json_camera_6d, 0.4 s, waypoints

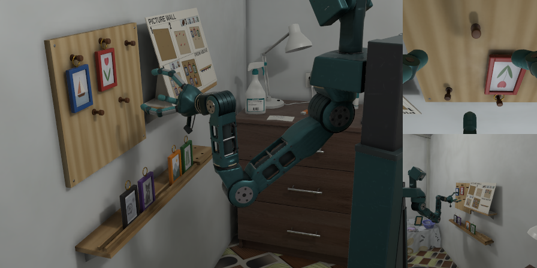R -140 -124 1402, -92 -24 31, -27 -18 -95, 106, tips 0 -61 153, 53 31 153, -53 31 152. Base. Camera 1473, -4 -95 -32
{"arm": {"position": [-0.140, -0.124, 1.402], "rotation": [-0.282, 0.954, -0.100, -0.271, -0.179, -0.946], "gripper": 0.106, "thumb": [0.000, -0.061, 0.153], "index": [0.053, 0.031, 0.153], "middle": [-0.053, 0.031, 0.152]}, "base": [0.000, 0.000, 0.000]}

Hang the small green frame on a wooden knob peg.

{"arm": {"position": [-0.082, -0.039, 1.507], "rotation": [-0.299, 0.949, -0.104, -0.291, -0.194, -0.937], "gripper": 0.107, "thumb": [0.000, -0.062, 0.153], "index": [0.053, 0.030, 0.153], "middle": [-0.053, 0.030, 0.152]}, "base": [0.000, 0.000, 0.000]}
